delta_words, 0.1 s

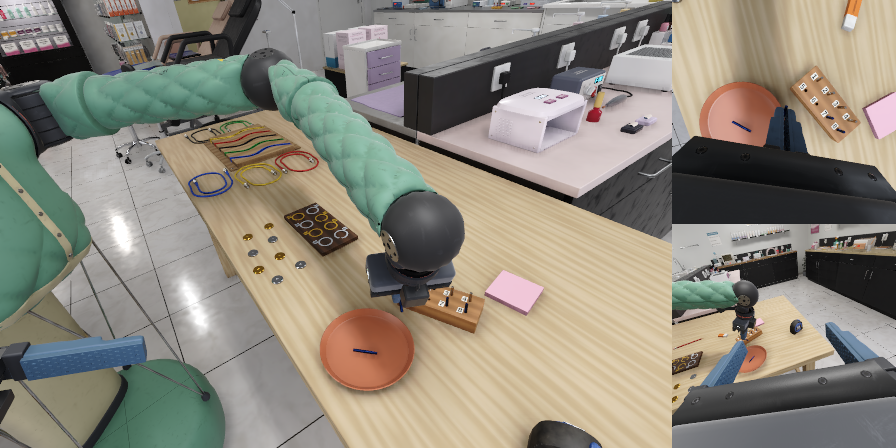R -162 210 103, 93 22 28, 31 -8 -95, 110. L 62 424 392, -4 91 41, 100 1 10, 4. Camera 511, -6 57 82, 100 10 0

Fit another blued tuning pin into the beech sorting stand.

R right 0 tipaway 0 L right 12 down 1 away 6 tipaway 11 cw 11 tipright 1 close 4
